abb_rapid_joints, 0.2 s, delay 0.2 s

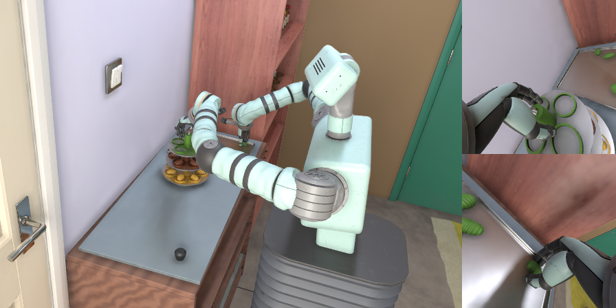R joints 43 89 -59 105 87 -105 164, 406 -532 30, 0 0 -100, -8 -100 0, 25, tips 13 21 105, 17 58 105, 4 58 105. L joints 96 2 -63 59 75 -81 80, 542 -215 169, -4 -10 -99, -92 39 0, 45, tips 13 -10 105, 18 -68 106, 3 -68 106. Torso joints 223. Base. Camera 94 1142 948, 18 -85 -50, -95 -27 12
T_ROB_R: MoveAbsJ [42.9,89.4,-58.8,105.0,87.4,-104.6,163.7], vmax, fine, tool0;
T_ROB_R: g_MoveTo 25.2;
T_ROB_R: Set_thumb [12.9,20.6,104.6];
T_ROB_R: Set_index [17.5,58.3,105.2];
T_ROB_R: Set_middle [3.5,58.5,105.5];
T_ROB_L: MoveAbsJ [96.2,1.9,-63.5,58.8,74.7,-80.7,80.3], vmax, fine, tool0;
T_ROB_L: g_MoveTo 45.4;
T_ROB_L: Set_thumb [12.6,-10.3,104.8];
T_ROB_L: Set_index [18.2,-68.4,105.7];
T_ROB_L: Set_middle [3.4,-68.2,105.6];
Set_torso [223.1];
Set_base [0.0,0.0,0.0];

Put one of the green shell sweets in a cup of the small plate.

T_ROB_R: MoveAbsJ [42.8,89.5,-58.7,105.2,87.0,-104.3,162.9], vmax, fine, tool0;
T_ROB_R: g_MoveTo 16.0;
T_ROB_R: Set_thumb [12.9,25.6,104.6];
T_ROB_R: Set_index [17.5,54.3,105.2];
T_ROB_R: Set_middle [3.5,53.4,105.5];
T_ROB_L: MoveAbsJ [97.4,2.9,-62.3,59.9,76.3,-82.7,80.7], vmax, fine, tool0;
T_ROB_L: g_MoveTo 46.0;
T_ROB_L: Set_thumb [12.8,-10.5,104.8];
T_ROB_L: Set_index [18.2,-68.6,105.8];
T_ROB_L: Set_middle [3.5,-68.3,105.5];
Set_base [0.0,-0.1,0.0];
